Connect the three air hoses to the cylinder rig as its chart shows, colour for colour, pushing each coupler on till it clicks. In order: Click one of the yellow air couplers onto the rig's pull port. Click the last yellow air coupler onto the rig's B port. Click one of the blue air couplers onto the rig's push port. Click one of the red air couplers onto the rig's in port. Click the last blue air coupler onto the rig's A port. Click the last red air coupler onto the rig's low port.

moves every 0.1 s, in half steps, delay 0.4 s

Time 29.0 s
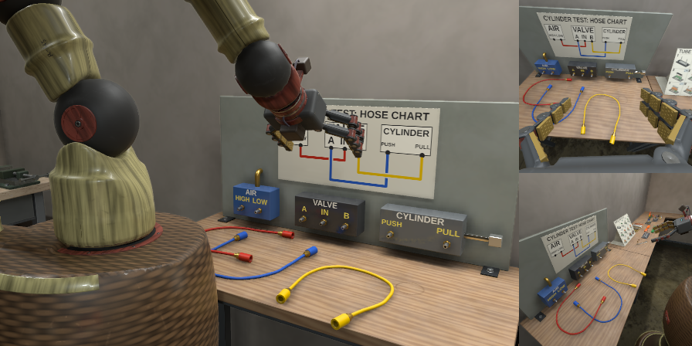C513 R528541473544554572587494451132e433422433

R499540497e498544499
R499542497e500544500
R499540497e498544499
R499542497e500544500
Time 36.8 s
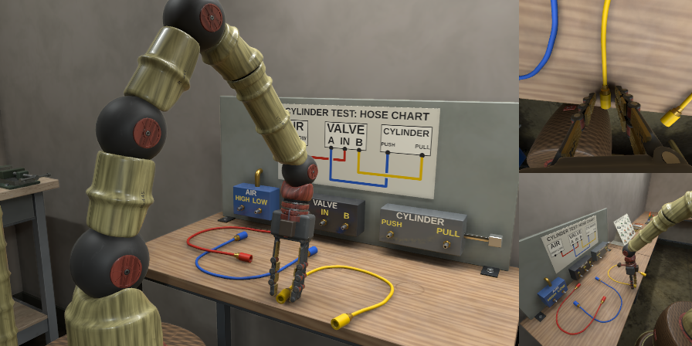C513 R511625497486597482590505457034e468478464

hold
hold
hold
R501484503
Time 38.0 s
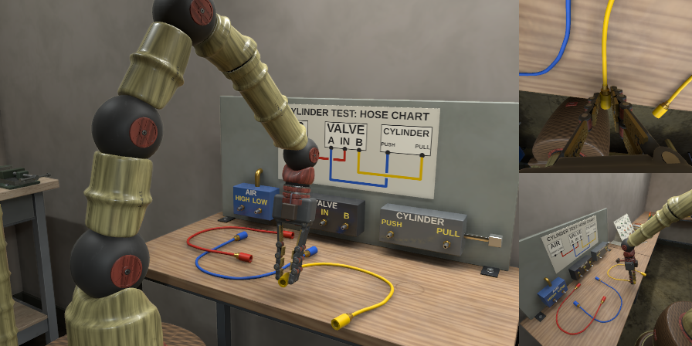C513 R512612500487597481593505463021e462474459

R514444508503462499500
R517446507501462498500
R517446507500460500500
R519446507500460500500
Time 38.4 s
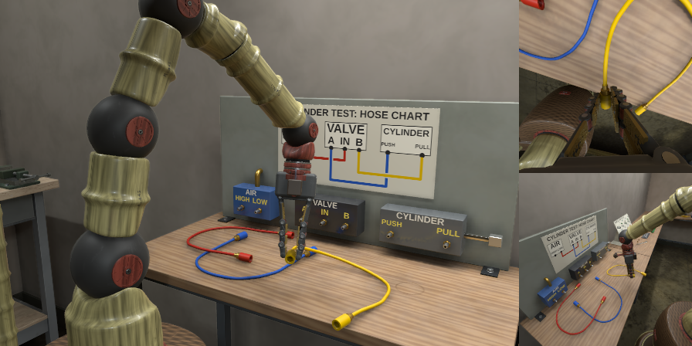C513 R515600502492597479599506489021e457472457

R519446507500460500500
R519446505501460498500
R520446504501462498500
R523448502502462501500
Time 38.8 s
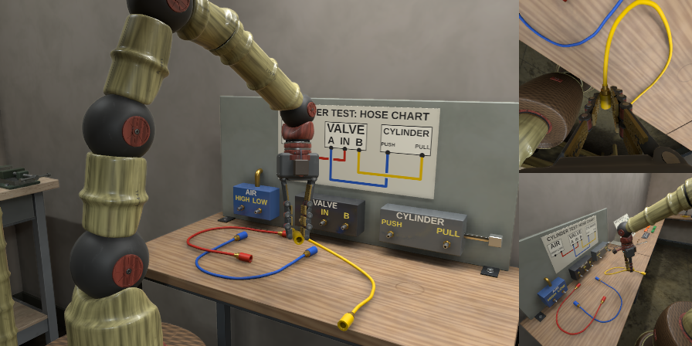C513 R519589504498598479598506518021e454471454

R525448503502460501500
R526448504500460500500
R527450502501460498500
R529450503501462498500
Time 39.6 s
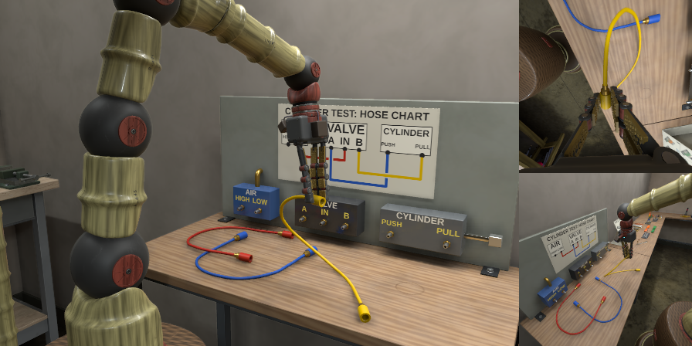C513 R531567507511598483570505571021e450469449

R535456499501460498500
R537458499501462498500
R539460498500462500500
R540462496500460500500
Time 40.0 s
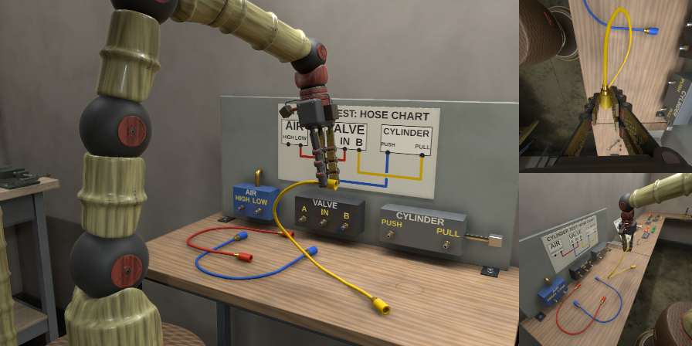C513 R537559507514598487550504586021e450468448

R540464496501460498500
R538468496501464498500
R534472494501468498500
R527478496500474500500
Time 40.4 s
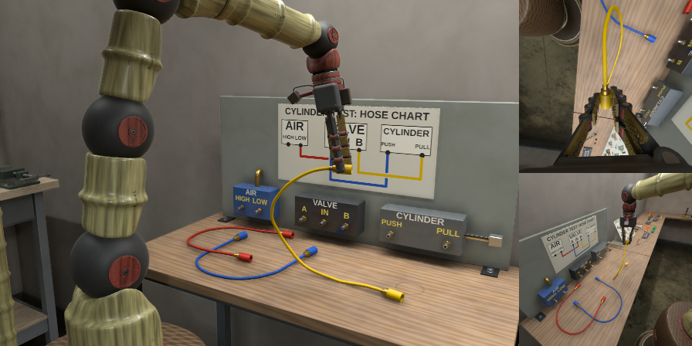C513 R547551507517598493520503598021e452469448

R519484497500482500500
R509490499500490500500
R501494498
R498496499
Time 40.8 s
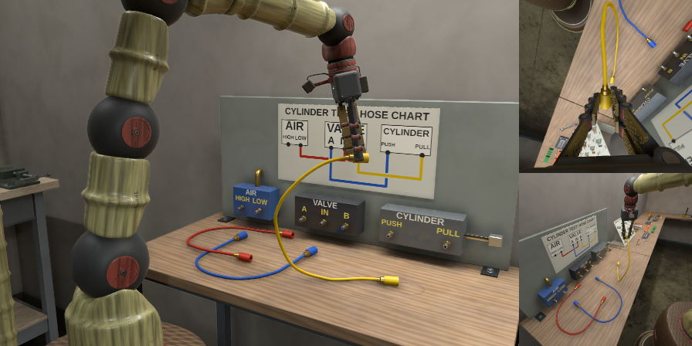C513 R555545506519598498496503600021e455469448

hold
hold
R496496499
hold
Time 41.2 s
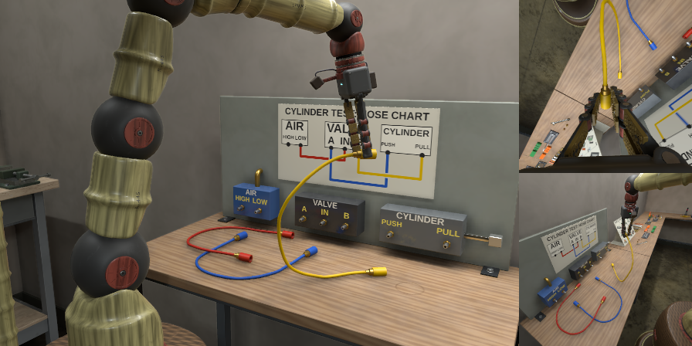C513 R556545506519598499492503600021e456469449

hold
R503494497502494501500
R511490498502488501500
R521486495500482500500
R530484495500476500500
R538484496501468498500
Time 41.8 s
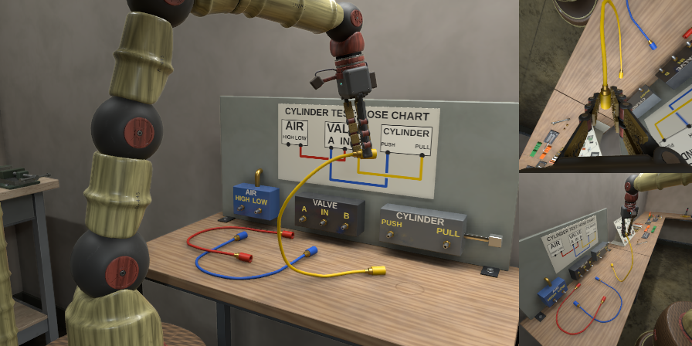C513 R556545507519598499492503600021e456469449

R547482495501462498500
R550486494501462498500
R552490494502462501500
R552496494500460500500
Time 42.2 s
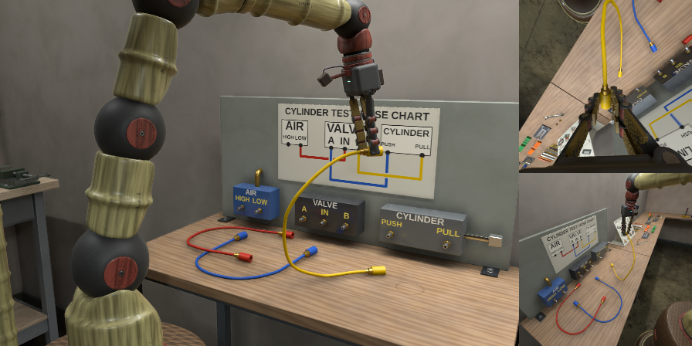C513 R562542506518598503477502597021e460471450

R552500494501460498500
R549504496501460498500
R549508496501462498500
R548514497501462498500
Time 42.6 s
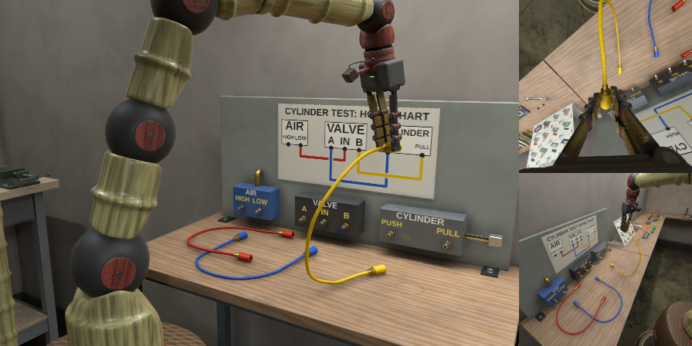C513 R575541505516598509447501585021e469474452

R548522497503464499500
R556536500500472500500
R565550504500484500500
R567570509500492500500
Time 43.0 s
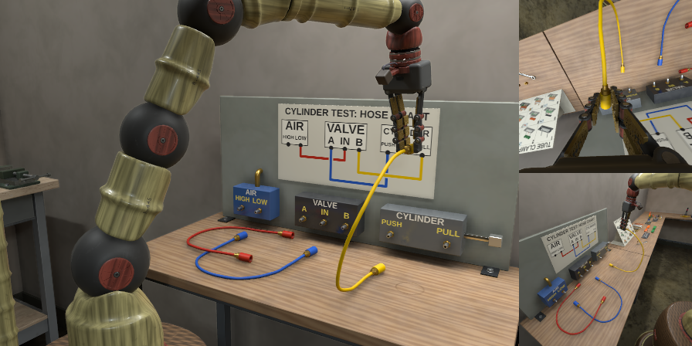C513 R586543505514598514426500567021e480478453

R563584514501498498500
R551594518
R540596520
R527600524
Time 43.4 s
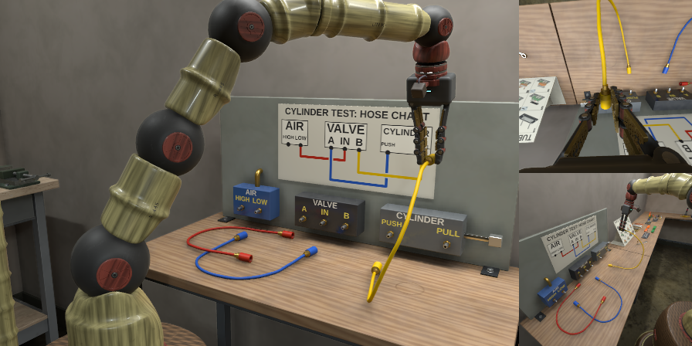C513 R598552506511598517417499556021e494487457

R521602530
R513606533
R508604535
R500600534
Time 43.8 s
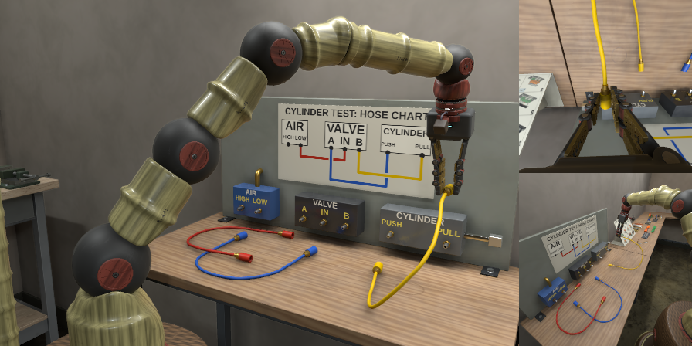C513 R609573509511598517417500555021e504496461

R496590533
R492572525
R493548519
R494522509
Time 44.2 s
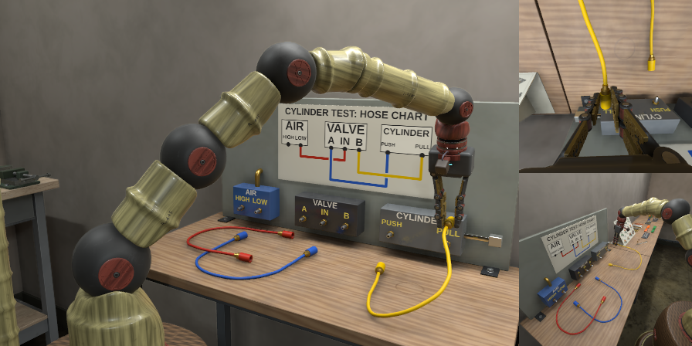C513 R612595516511598517417500555021e510504466

hold
hold
hold
hold
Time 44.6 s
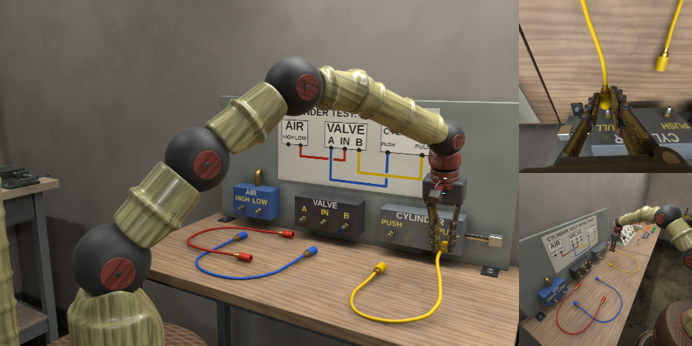C513 R611609521511598517417500555021e512508469

hold
hold
R496494499
hold
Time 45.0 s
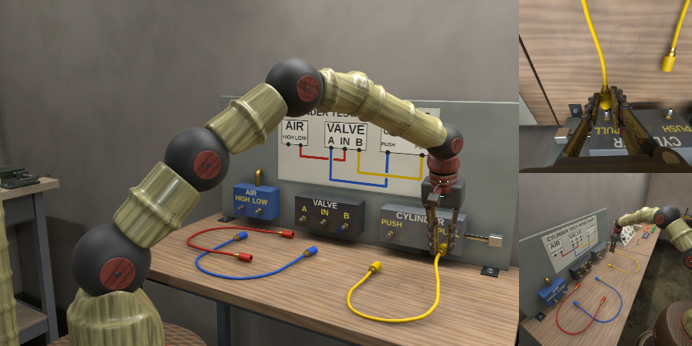C513 R611610522511598517417500555021e512508469

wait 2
R500498504500498500500
R503500510
R504500512500498500500
R504498512500498500500
R506494513
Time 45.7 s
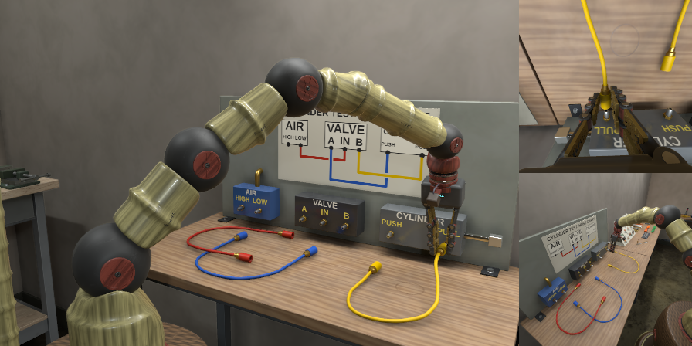C513 R611610522511598517417500555021e512508469

R508494514
R507496516
R509496516
R512494520
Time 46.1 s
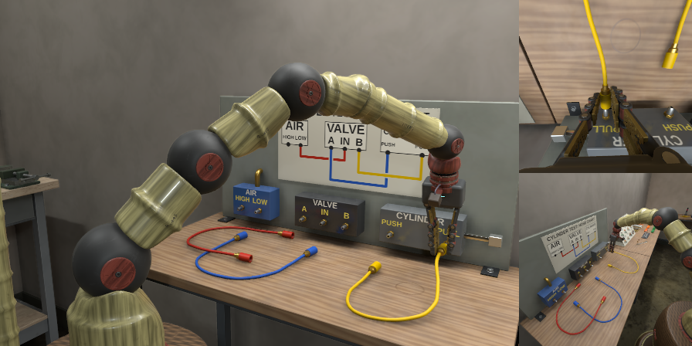C513 R613610524511598517416500554021e514511471

R512492524
R512492524
R512492524
hold
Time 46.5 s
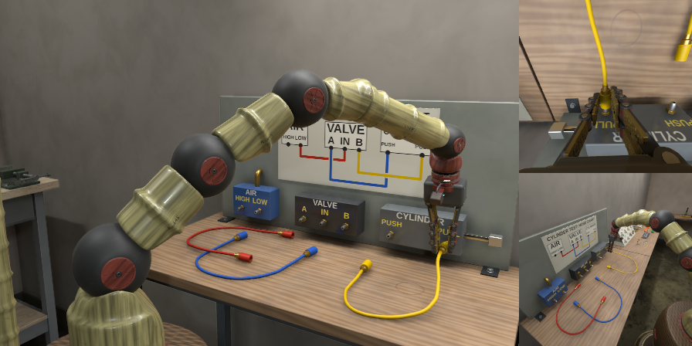C513 R615611528510598517416500554021e516515473

hold
R507492516
hold
hold
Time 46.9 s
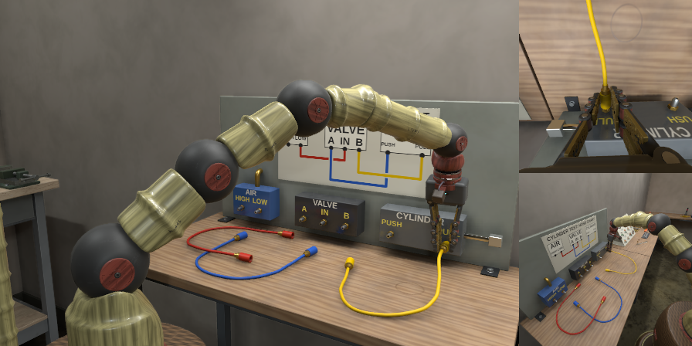C513 R617611530509598515416500554021e518519475

R508492518
hold
R509492521
hold
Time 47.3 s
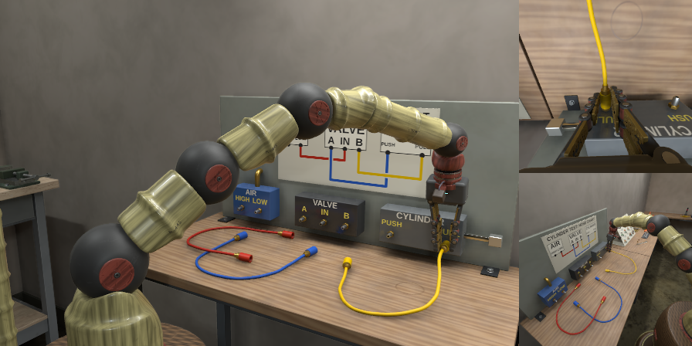C513 R617611530509598515416500554021e518519475

hold
R502492511
R497492501
R493492497
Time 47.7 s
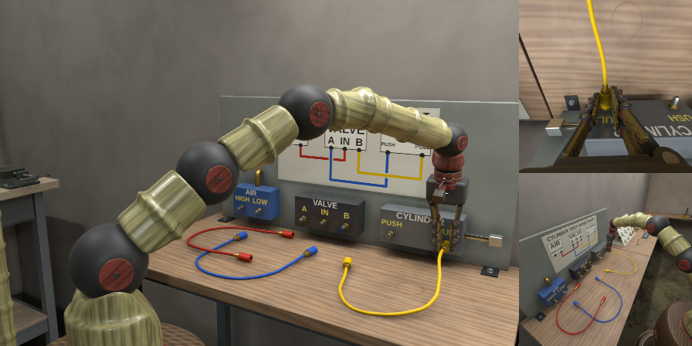C513 R617611530509599514416500554021e519520475

R490492494
R490492494
hold
hold
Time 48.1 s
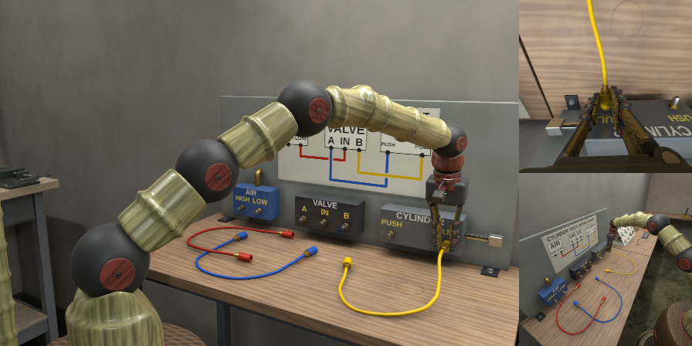C513 R617611530511598516416500554021e517517474

R490492494500498500520
hold
hold
hold
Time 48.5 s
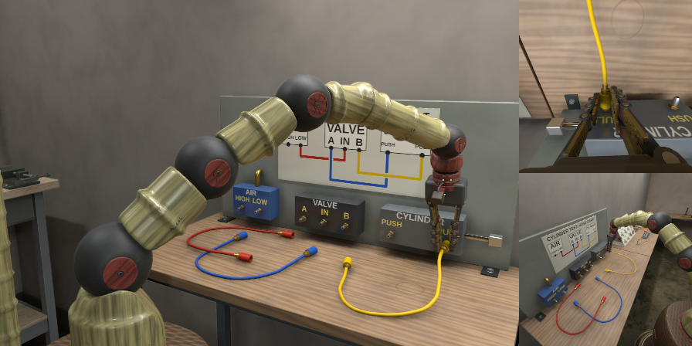C513 R617611530511598517416501554021e516515473

hold
hold
hold
hold
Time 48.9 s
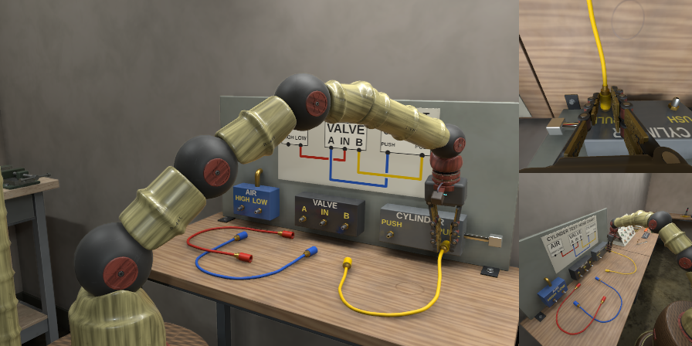C513 R615610529511598517415501553032e515514473

R493486495
R485466490
R464450488502500501500
R439446487504498501500
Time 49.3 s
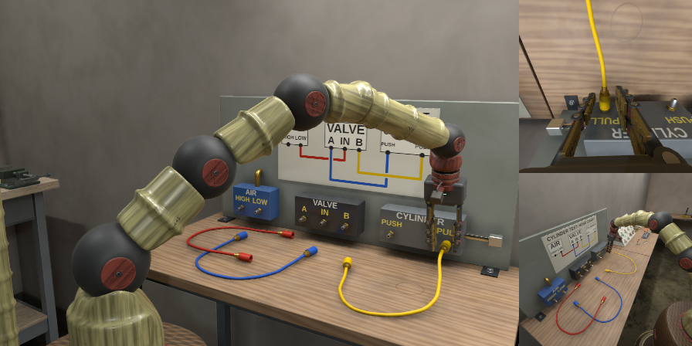C513 R616611529511598517415500553042e516515473

R416456491506494500500
R401472496510490502500
R397490500512486503500
R398504503512486503500
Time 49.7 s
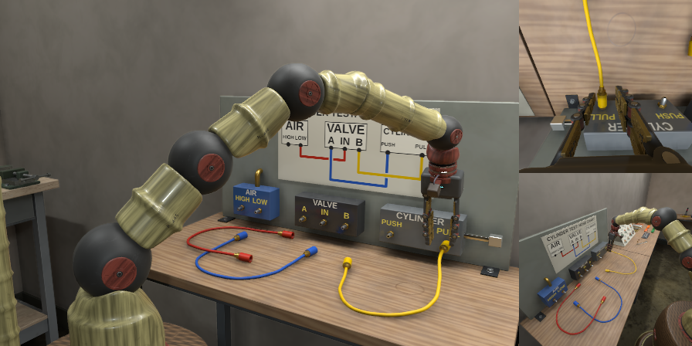C513 R607602527511598519415499553042e509506470

R399512506514486503500
R398518509513486505500
R399524510513484505500
R402530513514484503500
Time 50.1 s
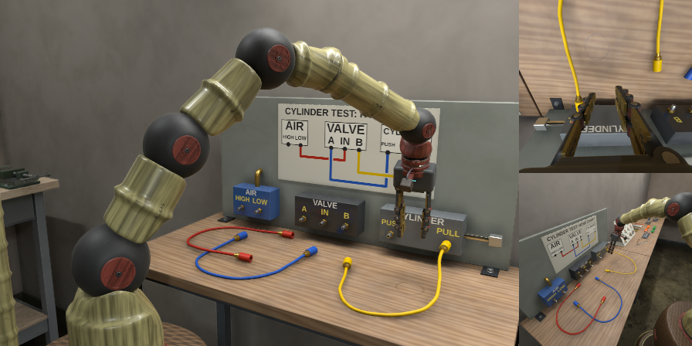C513 R589600527509596527411496546042e496492465

R411536514514486503500
R422540519512488503500
R441540518507492503500
R464534516504496501500
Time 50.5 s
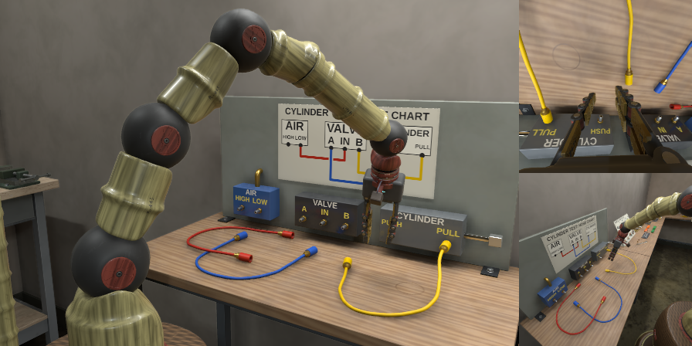C513 R568606529504593536407490535042e486486461

R483522511
R492510503502498501500
hold
hold
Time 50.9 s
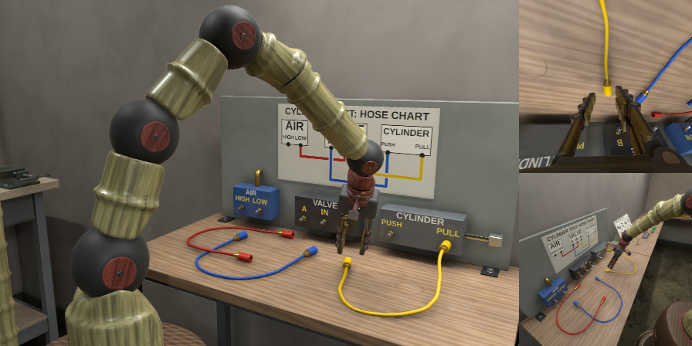C513 R555615533500591542405487529042e483486462

hold
R499510504
R501524509500498500500
R499534513
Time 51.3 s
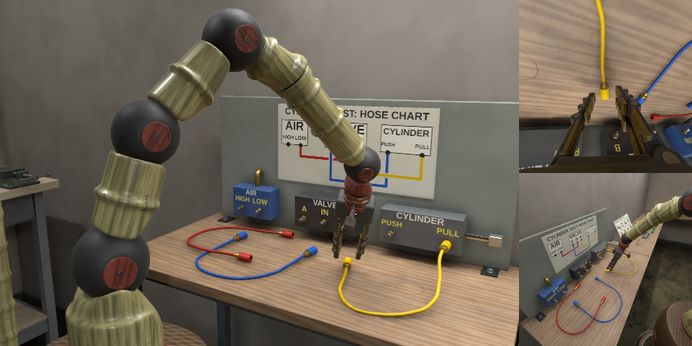C513 R555616533500590543405486529042e484487463

R499532514
R497526512
R497516507
R497506503
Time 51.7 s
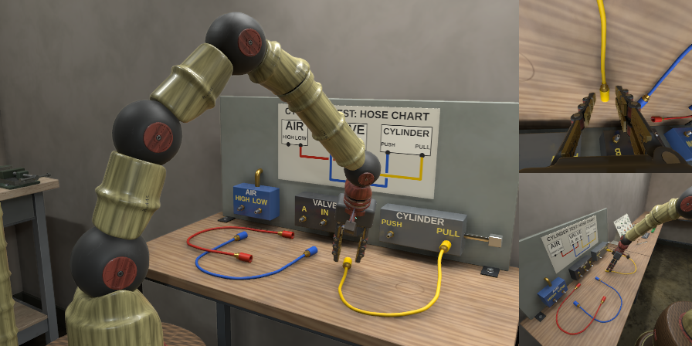C513 R555622536499591542405486528042e487489465

hold
hold
R498498499500500500471
hold
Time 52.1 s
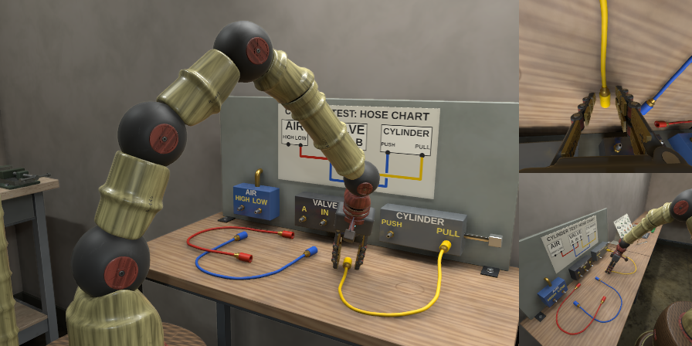C513 R555625537499591542405486528042e489491467

hold
hold
hold
hold
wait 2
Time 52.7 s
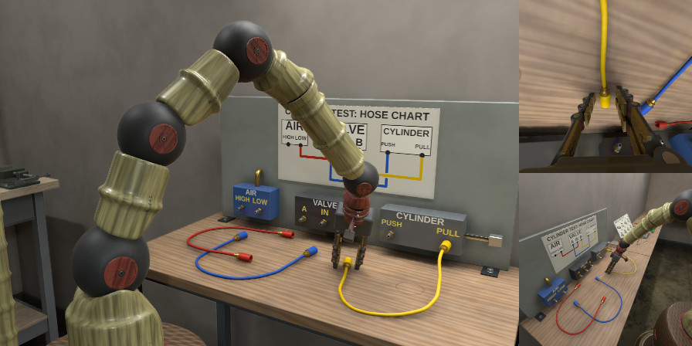C513 R555625537500591542405487528039e489492467

hold
hold
hold
hold
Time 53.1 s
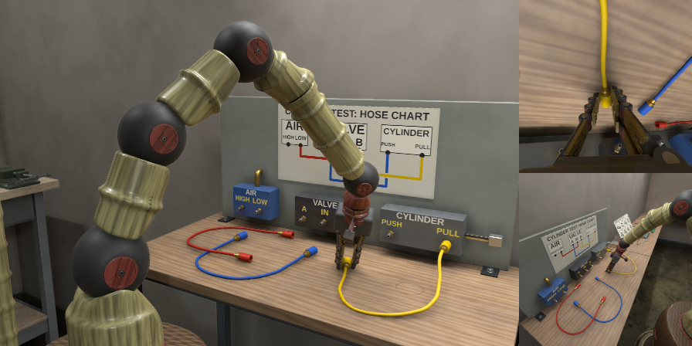C513 R555625537499591543405486528022e489492467

R496494499
R496476500
R495452502
R487428510498508495500
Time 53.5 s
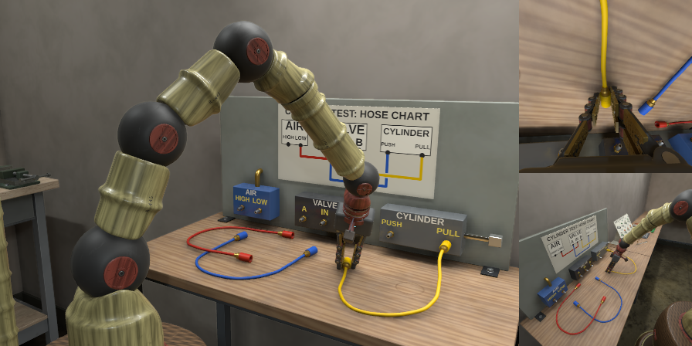C513 R555625537499591543405486528021e489492467

R476420523497518492500
R465432544495526490500
R464454559494530487500
R473484569494530487500
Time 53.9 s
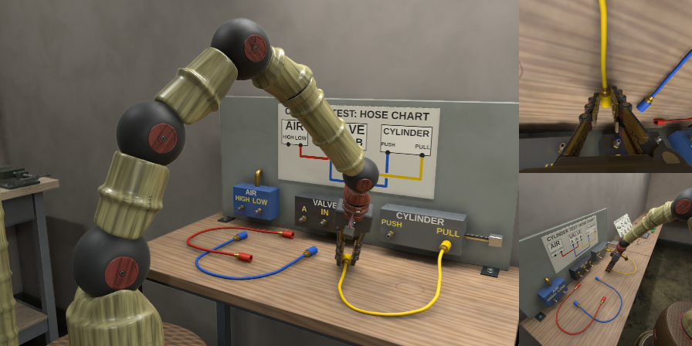C513 R555619538500591543405487528021e484488465

R488500570497526490500
R500510554500518496500
R509506538501510496500
R507500516
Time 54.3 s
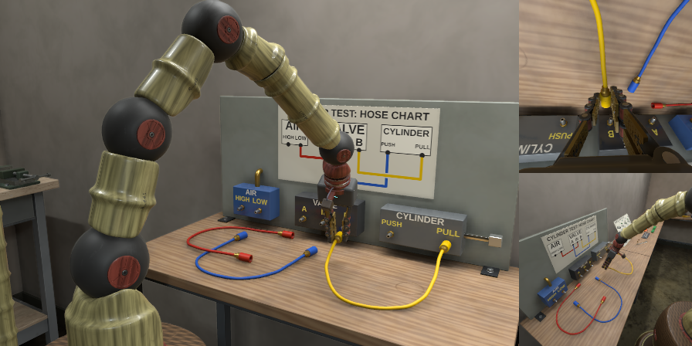C513 R549608548516591537411496546021e472482468

hold
hold
hold
R505498509
